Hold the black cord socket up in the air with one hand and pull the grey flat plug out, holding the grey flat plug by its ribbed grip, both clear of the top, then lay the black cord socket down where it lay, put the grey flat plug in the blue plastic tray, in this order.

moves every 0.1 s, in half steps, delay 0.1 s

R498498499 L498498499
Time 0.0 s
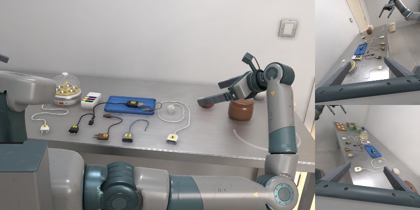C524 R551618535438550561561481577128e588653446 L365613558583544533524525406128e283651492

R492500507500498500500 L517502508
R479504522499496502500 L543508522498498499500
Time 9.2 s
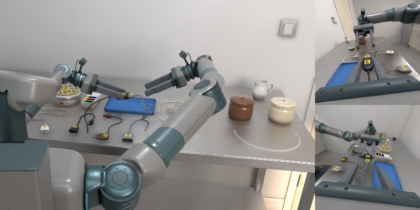C524 R493641595411545498498500600070e546612511 L472647594595531502502500400042e367661526

hold
L500496500
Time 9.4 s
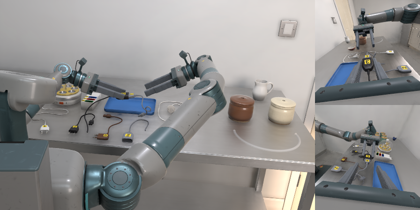C524 R493641595411545498498500600070e546611511 L472648594595531502502500400042e367661526

hold
hold
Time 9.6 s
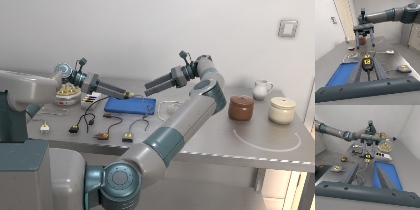C524 R493641595411545498498500600070e546611511 L472647595595531502502500400042e368660526

hold
hold
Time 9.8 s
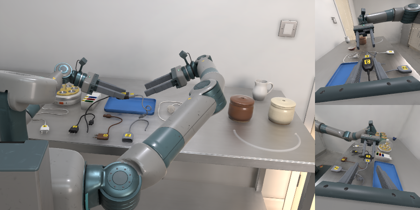C524 R493641595411545498498500600070e546611511 L472647595595531502502500400042e368660526

hold
hold
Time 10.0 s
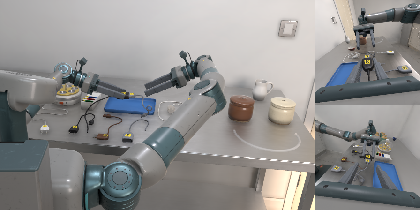C524 R493641595411545498498500600070e546611511 L472647595595531502502500400042e368660526

hold
hold
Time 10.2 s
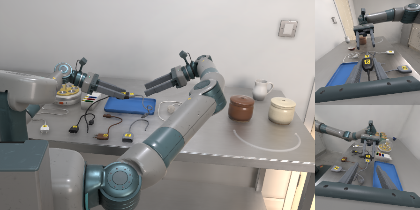C524 R493641595411545498498500600070e546611511 L472647595595531502502500400042e368660526

hold
hold
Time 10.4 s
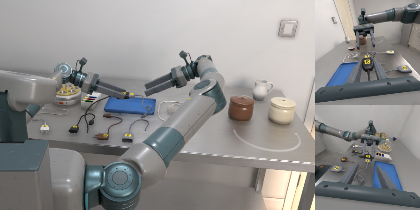C524 R493641595411545498498500600070e546611511 L472647595595531502502500400042e368660526

hold
hold
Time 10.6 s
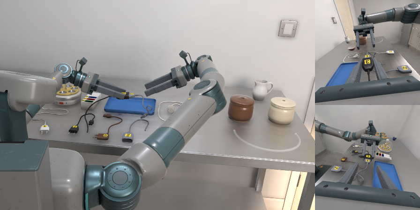C524 R493641595411545498498500600070e546611511 L472647595595531502502500400042e368660526

R477514498
R455530496500500500468
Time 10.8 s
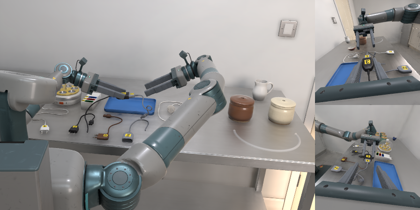C524 R493642595411545498498500600070e546612511 L472647595595531502502500400042e368660526

R441538495
R436538495
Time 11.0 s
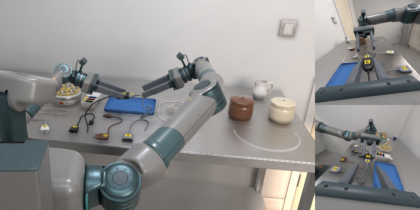C524 R488645595411545498498500600039e546612511 L472647595595531502502500400042e368660526

R441530495
R446524495
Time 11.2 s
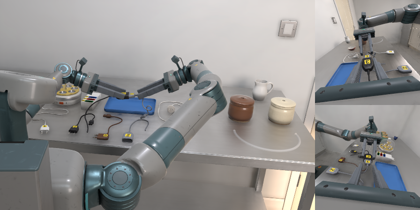C524 R483648595411545498498500600038e546612511 L472647595595531502502500400042e368660526

R456516495e496512509
R465510496
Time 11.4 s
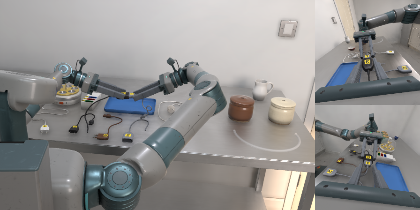C524 R480650595411545498497500600038e546612511 L472647595595531502502500400042e368660526

R478504496
hold
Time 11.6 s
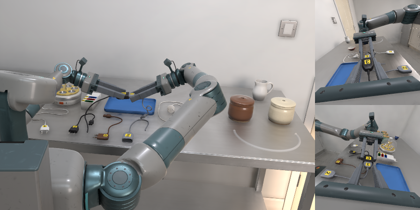C524 R478651595411545498498500600038e546613511 L472647595595531502502500400042e368660526

hold
R495498496500500500462
